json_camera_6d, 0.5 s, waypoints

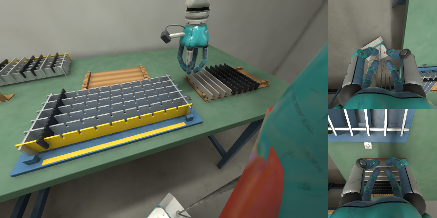R 92 -140 403, 5 70 71, 43 -65 62, 19, tips 0 -17 123, 16 0 123, 0 16 123, -16 0 123. L -480 161 -15, 0 72 70, -85 -37 38, 27, tips 0 20 123, 20 0 123, 0 -20 123, -20 0 123. Base. Head -44 44. Camera 270, 0 -72 -69
{"right": {"position": [0.092, -0.140, 0.403], "rotation": [-0.900, -0.276, 0.337, 0.433, -0.654, 0.620], "gripper": 0.019, "thumb": [0.000, -0.017, 0.123], "index": [0.016, 0.000, 0.123], "middle": [0.000, 0.016, 0.123], "ring": [-0.016, 0.000, 0.123]}, "left": {"position": [-0.480, 0.161, -0.015], "rotation": [-0.530, 0.591, -0.608, -0.848, -0.367, 0.383], "gripper": 0.027, "thumb": [0.000, 0.020, 0.123], "index": [0.020, 0.000, 0.123], "middle": [0.000, -0.020, 0.123], "ring": [-0.020, 0.000, 0.123]}, "base": [0.000, 0.000, 0.000], "head": [-0.769, 0.767]}

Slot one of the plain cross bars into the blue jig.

{"right": {"position": [0.124, -0.147, 0.419], "rotation": [-0.897, -0.272, 0.348, 0.437, -0.659, 0.611], "gripper": 0.020, "thumb": [0.000, -0.017, 0.123], "index": [0.016, 0.000, 0.123], "middle": [0.000, 0.016, 0.123], "ring": [-0.016, 0.000, 0.123]}, "left": {"position": [-0.480, 0.161, -0.015], "rotation": [-0.530, 0.591, -0.608, -0.848, -0.367, 0.382], "gripper": 0.028, "thumb": [0.000, 0.021, 0.123], "index": [0.020, 0.000, 0.123], "middle": [0.000, -0.020, 0.123], "ring": [-0.020, 0.000, 0.124]}, "base": [0.000, 0.000, 0.000], "head": [-0.769, 0.767]}
